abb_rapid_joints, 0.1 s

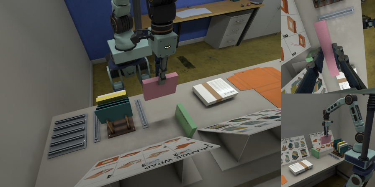R joints -16 17 -14 102 5 61 93, 490 29 304, 0 0 -100, -100 7 0, 24. Torso joints 415. Base. Camera 842 -151 638, -66 17 -73, 34 94 -8
MoveAbsJ [-15.6,17.3,-14.4,102.1,4.9,60.9,93.3], vmax, fine, tool0;
g_MoveTo 24.3;
Set_torso [414.9];
Set_base [0.0,0.0,0.0];

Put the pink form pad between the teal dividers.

MoveAbsJ [-11.8,14.1,-16.3,103.3,4.2,63.1,87.9], vmax, fine, tool0;
g_MoveTo 16.7;
Set_base [-0.2,0.0,0.0];
